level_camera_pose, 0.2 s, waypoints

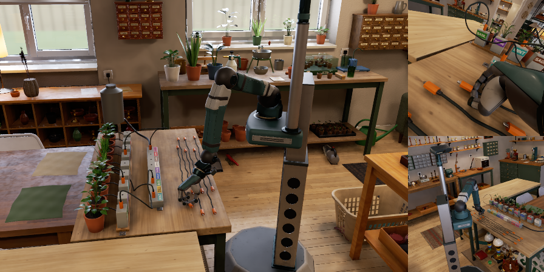R -63 912 1363, 7 91 -40, -96 -4 -27, 0, tips 18 34 107, 20 50 108, 7 43 64. Base. Camera 909, 0 39 92, 100 -1 0
R484728591507591460404496473000t500500500i500500500m500500500 B500500500

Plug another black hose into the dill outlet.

R484725591505592462404494471000t502516490i504484487m500501499
